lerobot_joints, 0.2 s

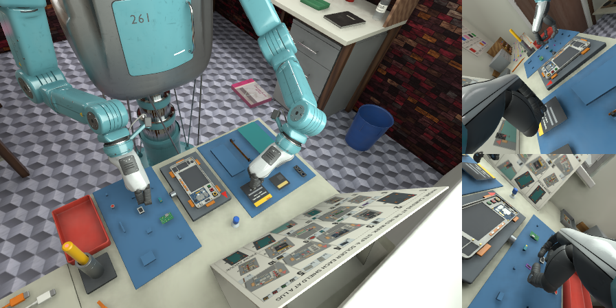R joints -8 12 -15 122 -9 -72 27, 380 -202 32, 0 0 -100, 99 -12 0, 7, tips 18 31 106, 18 63 108, 6 43 74. L joints 50 15 -46 63 70 -68 -61, 523 65 51, 0 -1 -100, -9 100 -1, 0, tips 21 -44 80, 17 -47 124, 6 -44 74. Torso joints 319. Base. Camera 761 -257 641, -47 42 -77, 58 81 9
{"right_j1.pos": -7.8, "right_j2.pos": 12.1, "right_j3.pos": -15.4, "right_j4.pos": 122.1, "right_j5.pos": -8.8, "right_j6.pos": -71.7, "right_j7.pos": 27.3, "right_grip.pos": 7, "right_thumb_x.pos": 17.7, "right_thumb_y.pos": 30.8, "right_thumb_z.pos": 106.4, "right_index_x.pos": 17.9, "right_index_y.pos": 62.9, "right_index_z.pos": 108.0, "right_middle_x.pos": 6.4, "right_middle_y.pos": 43.1, "right_middle_z.pos": 73.8, "left_j1.pos": 49.8, "left_j2.pos": 14.6, "left_j3.pos": -46.3, "left_j4.pos": 62.6, "left_j5.pos": 70.5, "left_j6.pos": -68.1, "left_j7.pos": -61.4, "left_grip.pos": 0, "left_thumb_x.pos": 20.9, "left_thumb_y.pos": -43.9, "left_thumb_z.pos": 80.3, "left_index_x.pos": 17.4, "left_index_y.pos": -46.7, "left_index_z.pos": 124.2, "left_middle_x.pos": 5.9, "left_middle_y.pos": -43.6, "left_middle_z.pos": 74.1, "t1.pos": 319.3, "forward.pos": 0.0, "left.pos": 0.0, "turn_left.pos": 0.0}

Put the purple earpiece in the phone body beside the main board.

{"right_j1.pos": -7.8, "right_j2.pos": 12.3, "right_j3.pos": -15.7, "right_j4.pos": 121.7, "right_j5.pos": -9.2, "right_j6.pos": -71.4, "right_j7.pos": 28.1, "right_grip.pos": 8, "right_thumb_x.pos": 17.8, "right_thumb_y.pos": 31.8, "right_thumb_z.pos": 106.4, "right_index_x.pos": 17.8, "right_index_y.pos": 63.1, "right_index_z.pos": 107.9, "right_middle_x.pos": 6.4, "right_middle_y.pos": 43.1, "right_middle_z.pos": 73.3, "left_j1.pos": 49.8, "left_j2.pos": 14.6, "left_j3.pos": -46.3, "left_j4.pos": 62.5, "left_j5.pos": 70.5, "left_j6.pos": -68.0, "left_j7.pos": -61.5, "left_grip.pos": 0, "left_thumb_x.pos": 20.9, "left_thumb_y.pos": -44.0, "left_thumb_z.pos": 80.3, "left_index_x.pos": 17.1, "left_index_y.pos": -47.4, "left_index_z.pos": 124.7, "left_middle_x.pos": 6.3, "left_middle_y.pos": -43.7, "left_middle_z.pos": 74.1, "t1.pos": 319.6, "forward.pos": 0.0, "left.pos": 0.0, "turn_left.pos": 0.0}
